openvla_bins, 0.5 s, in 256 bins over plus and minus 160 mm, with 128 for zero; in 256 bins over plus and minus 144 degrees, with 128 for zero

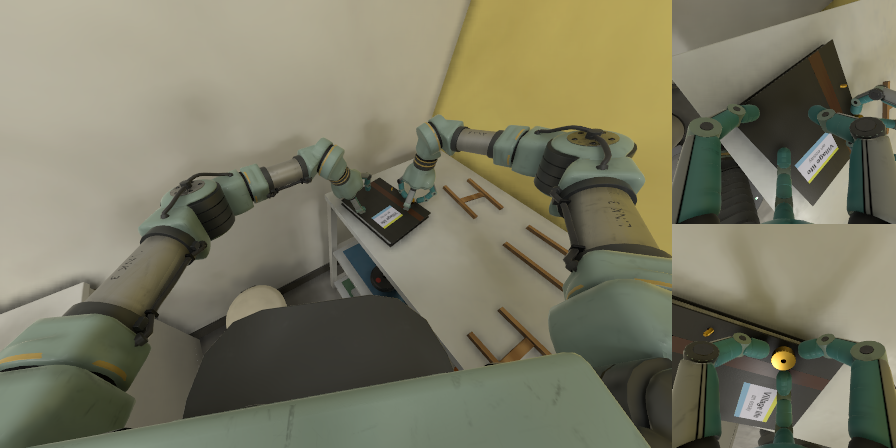R 246 -73 744, 0 63 78, 50 67 -55, 36, tips 0 -26 133, 22 13 132, -22 13 132. L 74 -86 726, 41 27 87, 66 -75 -8, 64, tips 0 40 146, 35 -20 147, -35 -20 147. Base. Head -8 51. Camera 1339, 0 -63 -78

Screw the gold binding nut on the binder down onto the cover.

128 127 129 128 93 84 65 128 128 128 128 128 128 128 128 128 128 128 128 128 128 128 131 128 128 128 128 128 127 129 129 128 128 128 128 128 128
